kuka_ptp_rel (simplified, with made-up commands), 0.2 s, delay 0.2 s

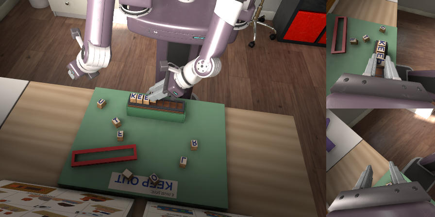R joints 3 9 63 67 145 -71 145, 363 -325 183, -40 -52 -75, -79 61 0, 48. L joints -17 1 82 64 71 45 48, 385 -68 137, -1 -70 -72, -100 1 1, 25. Torso joints 698. Base. Camera 899 -1 765, -59 -3 -81, -13 99 5

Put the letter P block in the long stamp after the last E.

L: PTP_REL {A1 0.04, A2 1.08, A3 0.42, A4 -0.85, A5 0.60, A6 -0.17, A7 -0.90}
L: GRIP(20.6)
